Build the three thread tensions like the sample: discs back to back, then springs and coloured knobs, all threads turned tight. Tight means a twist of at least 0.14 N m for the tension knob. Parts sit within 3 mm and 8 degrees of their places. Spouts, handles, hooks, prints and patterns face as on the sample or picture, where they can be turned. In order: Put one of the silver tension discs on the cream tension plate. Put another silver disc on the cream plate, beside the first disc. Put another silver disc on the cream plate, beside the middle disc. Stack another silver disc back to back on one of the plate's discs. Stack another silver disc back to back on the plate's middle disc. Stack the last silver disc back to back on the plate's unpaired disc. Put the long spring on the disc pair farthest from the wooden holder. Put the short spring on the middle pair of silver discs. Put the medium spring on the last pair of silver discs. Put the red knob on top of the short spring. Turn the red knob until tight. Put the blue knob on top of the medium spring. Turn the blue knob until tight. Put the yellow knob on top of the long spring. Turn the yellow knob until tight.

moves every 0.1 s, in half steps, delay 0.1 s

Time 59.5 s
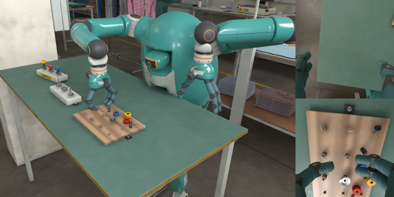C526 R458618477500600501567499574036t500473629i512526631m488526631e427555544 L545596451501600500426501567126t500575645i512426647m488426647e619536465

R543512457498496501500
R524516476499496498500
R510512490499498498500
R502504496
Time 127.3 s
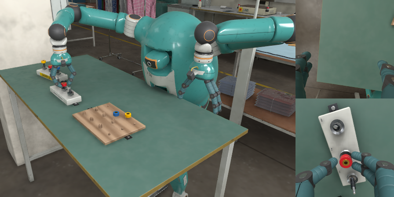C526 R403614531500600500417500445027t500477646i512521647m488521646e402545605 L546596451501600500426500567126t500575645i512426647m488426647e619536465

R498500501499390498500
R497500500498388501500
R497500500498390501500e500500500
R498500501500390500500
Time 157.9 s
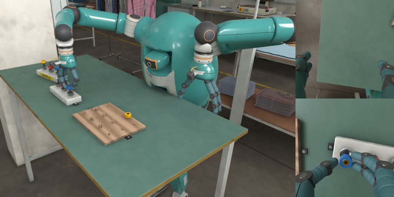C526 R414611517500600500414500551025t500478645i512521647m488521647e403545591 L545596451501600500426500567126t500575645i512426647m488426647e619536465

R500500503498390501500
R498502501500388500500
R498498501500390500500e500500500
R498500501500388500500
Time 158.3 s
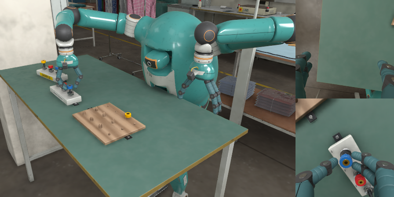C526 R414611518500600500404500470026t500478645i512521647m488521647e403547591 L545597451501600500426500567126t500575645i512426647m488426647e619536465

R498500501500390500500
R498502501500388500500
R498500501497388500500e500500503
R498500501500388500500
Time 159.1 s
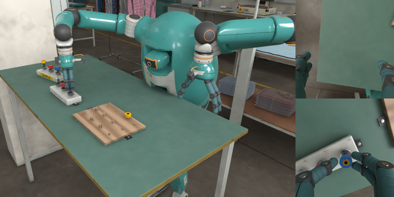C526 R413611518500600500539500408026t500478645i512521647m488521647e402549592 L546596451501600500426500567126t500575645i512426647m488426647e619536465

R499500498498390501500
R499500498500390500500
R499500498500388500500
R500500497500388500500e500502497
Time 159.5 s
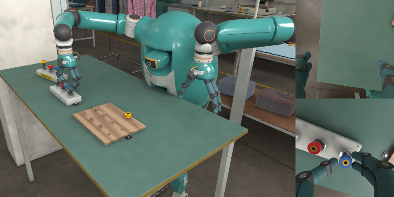C526 R413611518500600500594500466026t500478645i512521647m488521647e402550592 L546596451501600500426500567126t500575645i512426647m488426647e619536465

R502500499500388500500
R502500499500388500500
R502502499498390501500e499504498
R500500497498390501500
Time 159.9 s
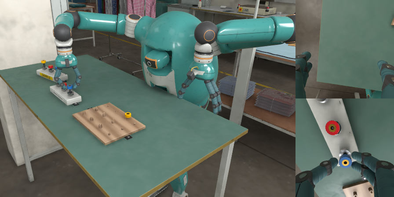C526 R413611517500600500588500548026t500478645i512521647m488521647e402551591 L546596451501600500426500567126t500575645i512426647m488426647e619536465

R500498500500390500500t500503500i500497500m500497500
R502496499500388500500t500503499i500497499m500497499e500502500
R503502500500404500500t500502500i500496500m500497500
R500502500500482500500t500504500i500495500m500495500
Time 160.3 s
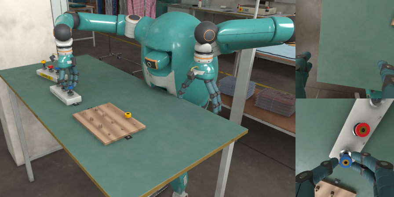C526 R414611517500600500524500597022t500480645i512519647m488519647e402552591 L545596451501600500426501567126t500575645i512426647m488426647e619536465

R498502501500564500500e501494502
R498500501500604500500t500501501i500500499m500495500
R500500500500610500500t500502499i500498499m500498499
R498502501500610500500t500507497i500494498m500495498
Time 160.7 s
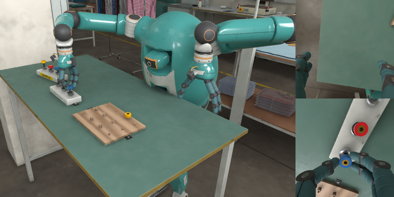C526 R414611517500600500548500588018t500481646i512517647m488517647e402551591 L545596451500600500426500567126t500575645i512426647m488426647e619535465

R498500501500612500500t500511495i500491497m500492496e500494503
R498500501500612500500t500508497i500493498m500494498
R498498501502610499500t500509497i500493498m500493498
R498498501502612499500m500493498e501492502
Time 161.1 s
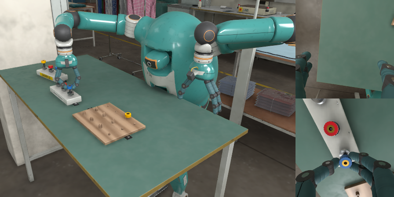C526 R413612517500600500597500524016t500483645i512516646m488516646e402551592 L545597451501600500426500567126t500575645i512426647m488426647e619536465

R501500502500612500500
R501500502500610500500i500492497m500492497
R501500502500612500500e500494503
R501500502500610500500t500510496i500492497
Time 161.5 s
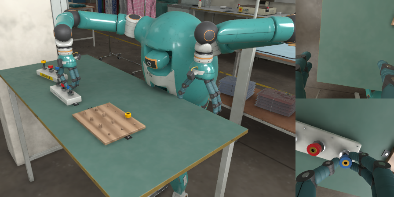C526 R413611518500600500583500444016t500483645i512516646m488516647e402550592 L546596451501600500426500567126t500575645i512426647m488426647e619536465

R501500502500610500500
R501498502502610499500e502492499
R501500502502612499500
R501500502500612500500m500491497
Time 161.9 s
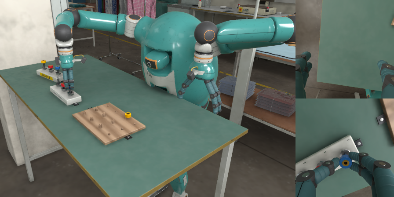C526 R414611518500600500515500401016t500483645i512516646m488516646e402548592 L545596451501600500426501567126t500575645i512426647m488426647e619536465

R503500500500610500500t500511496i500491497e502492499
R503500500500610500500
R503500500500612500500
R502500499502612499500
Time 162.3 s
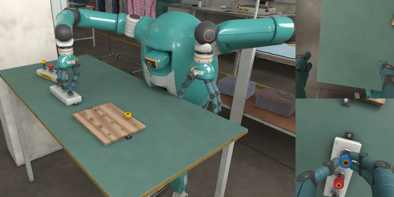C526 R414612518500600500437500423016t500483645i512516646m488516646e403547592 L545596451501600500426500567126t500575645i512426647m488426647e619536465

R502500499502610499500e502490496
R502500499500612500500
R502498499500612500500
R500500500500610500500
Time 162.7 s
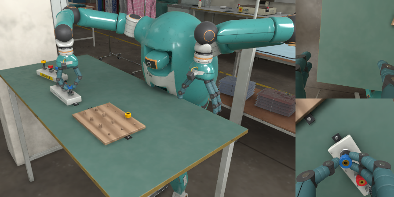C526 R414612517500600500400500506016t500483645i512516646m488516646e403546591 L545597451501600500426500567126t500575645i512426647m488426647e619536465

R500500500502612499500t500508497i500493498m500493498e502492499
R500500500502610499500t500503499i500498499m500498499
R502500499500604500500t500499500i500501500m500501500
R502500499500566500500t500498500i500502500m500502500
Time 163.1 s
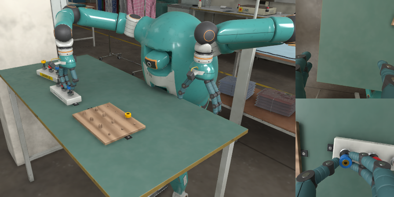C526 R414612517500600500429500571016t500483645i512516646m488516646e403545591 L545596451501600500426500567126t500575645i512426647m488426647e619536465

R500500500500524500500t500497500i500503500m500503500
Rm500503500
Ri500502500
R500500500500492500500i500502500m500502500
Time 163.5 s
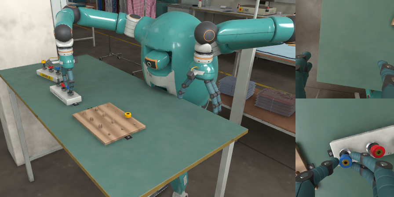C526 R414612517500600500453500588022t500480645i512519647m488519647e403545591 L545596451501600500426500567126t500575645i512426647m488426647e619536465

R500500500500454500500t500499500
R501500502500412500500e500500503
R501500502500392500500t500499500
R501498502498388501500t500499500
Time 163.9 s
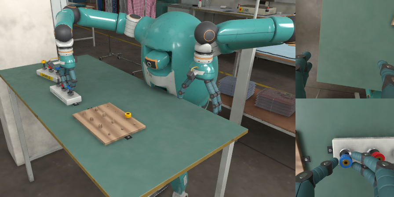C526 R414612517500600500426500568025t500479645i512521647m488521647e403545591 L545596451501600500426500567126t500575645i512426647m488426647e619536465

R500500503499390498500e498506504
R498500501500390500500
R498500501500390500500
R501500502500390500500e500502503
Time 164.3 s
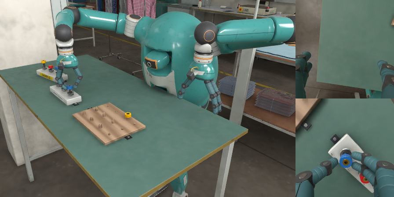C526 R414612518500600500400500491026t500478645i512521647m488521647e403546591 L545597451501600500426500567126t500575645i512426647m488426647e619536465

R498500501500388500500
R498500501500388500500
R498502501500390500500
R497498500497390500500e500500503
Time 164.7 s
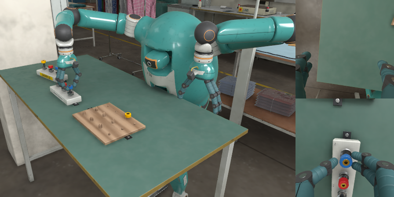C526 R414612518500600501440500420026t500478645i512521647m488521647e403547592 L546596451501600500426500567126t500575645i512426647m488426647e619536465

R497500500500388500500
R497500500500390500500
R499500498500390500500
R499500498500388500500e500502500
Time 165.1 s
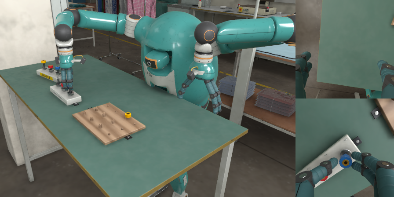C526 R414611518500600500518500402026t500478645i512521647m488521647e402549592 L546596451501600500426500567126t500575645i512426647m488426647e619536465

R499500498500388500500
R499500498498388501500
R500502500500390500500
R499500498500390500500e500498497
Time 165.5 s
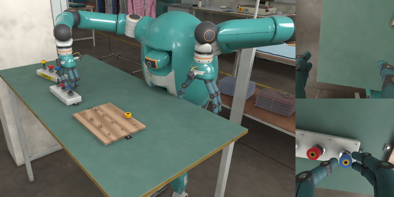C526 R413612518500600500590500457026t500478645i512521647m488521647e402550592 L546596451501600500426500567126t500575645i512426647m488426647e619536465

R500498497500388500500
R500498497498388501500
R502500499498390501500
R502500499500390500500
